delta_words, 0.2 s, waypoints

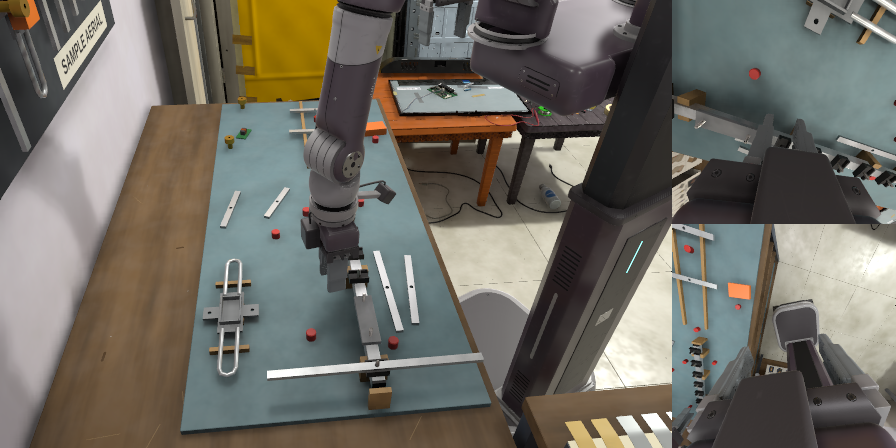R 247 407 1188, 0 100 0, 85 0 53, 94. L 5 588 601, 0 100 0, -31 0 95, 30. Base. Camera 667, 1 63 78, 100 -2 0

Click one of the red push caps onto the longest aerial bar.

R right 0 L left 12 down 2 near 26 cw 13 B500500500
